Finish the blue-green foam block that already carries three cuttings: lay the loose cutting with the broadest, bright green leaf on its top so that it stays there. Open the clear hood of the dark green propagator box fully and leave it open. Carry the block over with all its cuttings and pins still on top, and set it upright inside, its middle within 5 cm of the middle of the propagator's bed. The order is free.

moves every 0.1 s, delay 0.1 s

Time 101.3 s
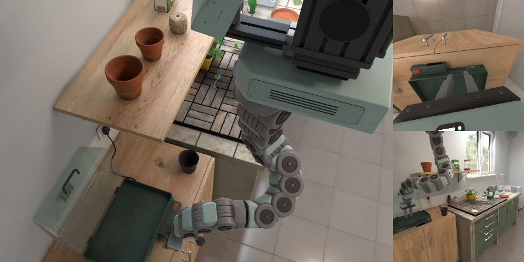C554 R475839369467594507479500402031e555766369

B493462501
B492458501
B491454500
B490450500
B490447500
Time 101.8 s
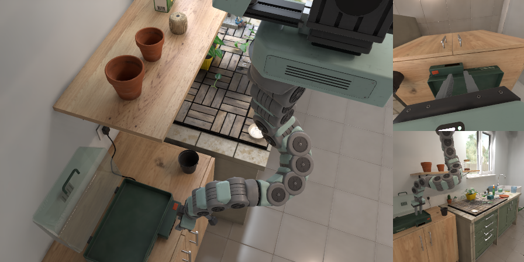C554 R487839389467594507479500402031e568766390

B490445500
B489442500
B488439501
B488437501
B488435500
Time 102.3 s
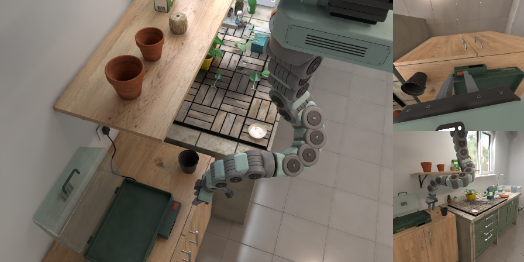C554 R503839417467594507479500402031e585766418

B487433500
B487431500
B487430500
B486429500
B486428501
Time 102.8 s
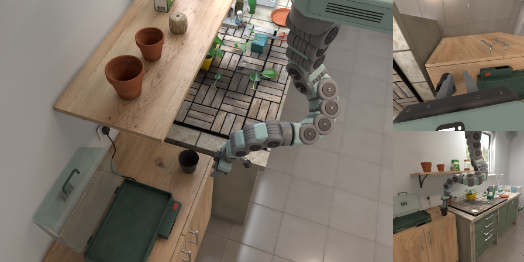C554 R523839450467594507479500402031e605766451

B486427501
R500500500 B486426500
B486426500
B486426501
B486427501
